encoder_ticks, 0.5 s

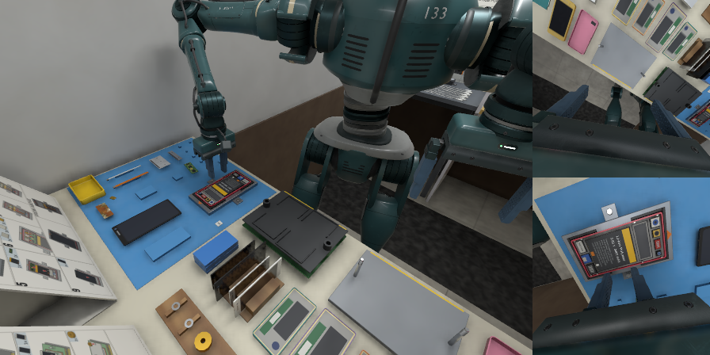R joints 72 93 -113 131 61 -60 -21, 239 -372 54, 0 0 -100, 92 -39 0, 34. L joints 86 45 -76 118 -87 101 -106, 386 157 272, 0 0 -100, 0 -100 0, 110. Torso joints 458. Base. Camera 763 -2 532, -73 -29 -62, -40 92 3
2869,3108,759,3536,2741,1369,1806,34,3031,2558,1183,3395,1060,3199,837,110,458,0,0,2048

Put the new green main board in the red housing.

2881,3243,748,3386,2875,1450,1539,34,3030,2559,1182,3395,1059,3199,836,110,458,0,0,2048
